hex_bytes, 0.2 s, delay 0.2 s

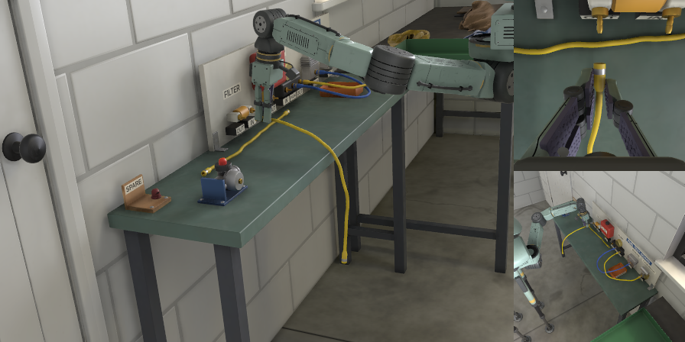R -23 478 1711, -15 99 8, 46 0 89, 12. Base. Camera 1361, -3 35 94, 100 9 0

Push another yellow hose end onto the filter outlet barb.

800800800800800800FF2800800800
